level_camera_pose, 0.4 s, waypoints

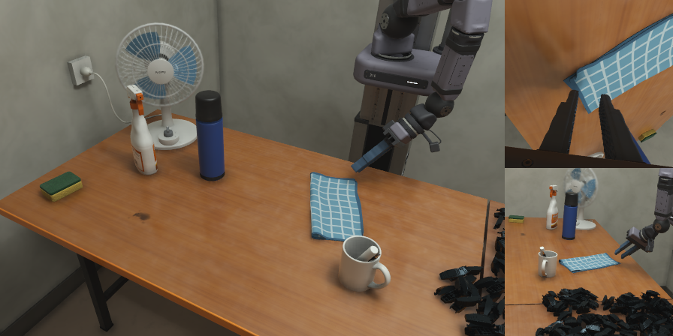R 315 651 984, -70 71 -5, -46 -51 -73, 28. Camera 707, 0 56 83, 100 -1 0
R579663496430571495454449427028

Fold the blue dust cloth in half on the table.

R582655494436577501431443456030
